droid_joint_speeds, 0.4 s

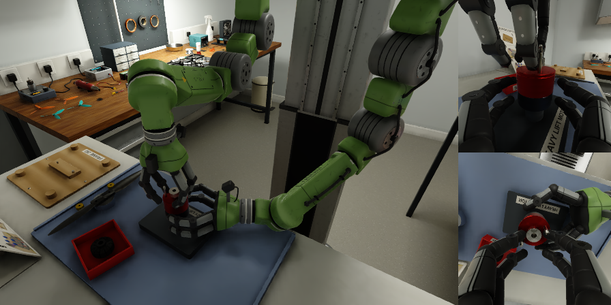R joints -7 -16 68 55 128 137 29, 487 -145 134, 0 0 -100, -29 96 0, 27, tips 18 -21 147, 18 22 147, -18 20 146, -18 -20 146. L joints -27 3 -11 74 133 -45 -26, 469 -148 75, 51 -86 0, -86 -51 0, 72, tips 19 44 146, 18 -44 146, -18 -43 147, -18 44 146. Torso joints 832. Base. Camera 784 212 549, -69 -46 -56, -56 83 0

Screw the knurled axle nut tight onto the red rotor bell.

[-0.07, -0.23, 0.34, -0.20, 0.12, -0.18, -1.98, 0.79, 0.003, 0.000, 0.001, 0.000, 0.000, 0.000, 0.000, 0.000, 0.000, 0.000, 0.000, 0.000, 0.00, 0.00, 0.00, 0.00, 0.00, 0.00, 0.00, 0.42, 0.000, 0.000, 0.000, 0.000, 0.000, 0.000, 0.000, 0.000, 0.000, 0.000, 0.000, 0.000, 0.000, 0.000, 0.000, 0.000]
